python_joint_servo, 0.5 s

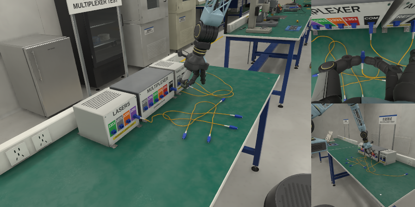R joints -1 47 -9 112 56 7 51, 742 -75 107, 30 -4 -95, -33 -94 -7, 5, tips 0 -16 157, 30 126 155, 0 12 160, -30 112 168. Torso joints 610. Camera 516 1005 585, 31 -83 -46, -95 -32 -7
arm.servo_j([-0.022, 0.817, -0.159, 1.953, 0.978, 0.121, 0.886])
arm.gripper.move(0.005)
arm.move_thumb(0.000, -0.016, 0.157)
arm.move_index(0.030, 0.126, 0.155)
arm.move_middle(0.000, 0.012, 0.160)
arm.move_ring(-0.030, 0.112, 0.168)
torso.move(0.610)

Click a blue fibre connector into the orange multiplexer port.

arm.servo_j([-0.270, 0.894, -0.385, 1.849, 0.769, 0.335, 1.241])
arm.gripper.move(0.000)
arm.move_thumb(0.000, 0.005, 0.143)
arm.move_middle(0.000, -0.021, 0.134)
arm.move_ring(-0.030, 0.116, 0.164)
